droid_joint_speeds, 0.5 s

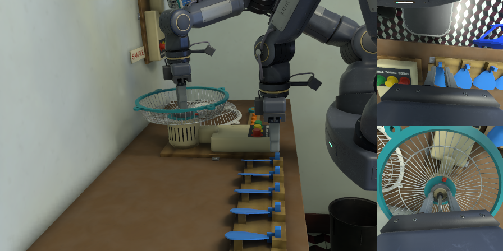R joints -10 62 34 60 -47 80 25, 568 18 130, 0 0 -100, -36 93 0, 34. L joints -19 23 -4 132 -32 35 43, 317 147 66, 0 0 -100, 0 100 0, 22. Torso joints 468. Base. Camera 311 1009 407, 23 -92 -31, -97 -21 -8

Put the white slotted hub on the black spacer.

[-0.02, -0.06, 0.07, -0.08, 0.01, 0.15, -0.02, 0.69, 0.00, -0.01, 0.00, 0.00, 0.00, 0.01, 0.00, 0.80, -0.001, 0.000, 0.000, 0.000]
